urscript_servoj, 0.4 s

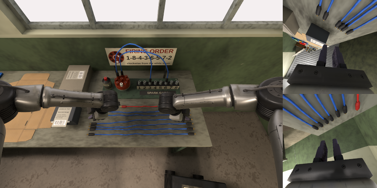R joints 91 26 -122 104 77 -101 11, 464 -226 128, -3 -67 -74, 94 -27 20, 19. L joints 92 30 -122 105 76 -100 8, 470 249 133, -3 66 -75, -94 -28 -20, 19. Torso joints 398. Base. Head 0 58. Camera 229 0 713, 53 0 -85, 0 -100 0
servoj([1.5893, 0.4611, -2.1283, 1.8159, 1.3462, -1.7642, 0.1866]) # right
rq_move(204) # right
servoj([1.6038, 0.5196, -2.1314, 1.8239, 1.3227, -1.7528, 0.1425]) # left
rq_move(204) # left
set_torso([0.398])
set_base([0.000, 0.000, 0.0000])
set_head([-0.0013, 1.0110])

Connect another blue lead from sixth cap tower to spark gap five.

servoj([1.5363, 0.4116, -2.3198, 1.8861, 1.2893, -1.8632, 0.0991]) # right
servoj([1.5193, 0.4415, -2.2908, 1.8865, 1.2690, -1.8845, 0.0910]) # left
set_torso([0.394])
set_base([0.000, 0.000, 0.0001])
